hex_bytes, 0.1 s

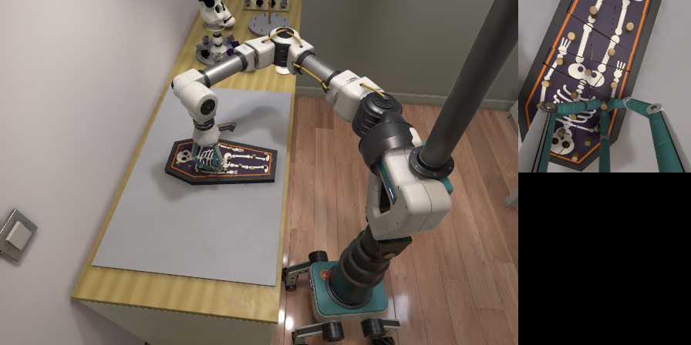R -162 869 670, 0 100 0, -24 0 -97, 12, tips 0 -14 198, 10 6 199, -10 6 199. Base. Camera 920, 0 80 60, 100 1 0

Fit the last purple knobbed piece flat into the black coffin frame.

8157E475D7FD80074FDC980080D809800800800800800800800800800
